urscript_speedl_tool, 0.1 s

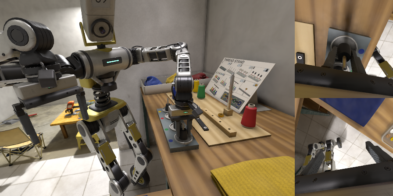R -233 170 304, 0 100 0, -61 0 -79, 110. L 118 352 486, -2 100 0, -100 -2 -9, 35. Base. Camera 1208, -3 35 93, 100 9 0

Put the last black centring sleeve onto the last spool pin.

speedl(in_tool([0.000, 0.000, 0.000, 0.00, 0.00, 0.00]), a=5) # right
rq_move(0) # right
speedl(in_tool([0.000, 0.000, 0.000, 0.00, 0.00, 0.00]), a=5) # left
rq_move(255) # left
set_base([0.000, 0.000, 0.00])
